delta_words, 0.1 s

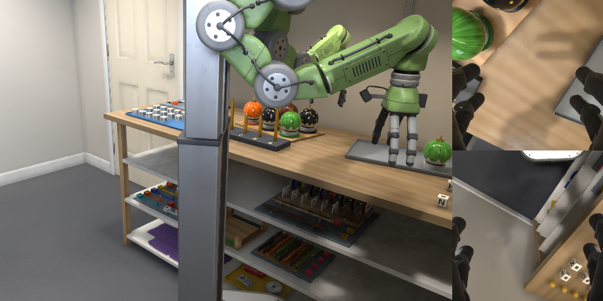R 400 271 833, 0 100 0, 12 0 99, 126, tips 18 -74 147, 18 74 147, -18 74 147, -18 -74 147. L 421 295 1514, -5 100 3, 99 6 -13, 101, tips 18 59 146, 18 -59 146, -18 -59 147, -18 59 146. Base. Camera 478, 1 33 94, 100 -4 0

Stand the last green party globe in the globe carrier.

R right 0 tipaway 0 L right 45 up 8 near 32 ccw 2 open 1t500500500i500500500m500500500r500500500 B500500500
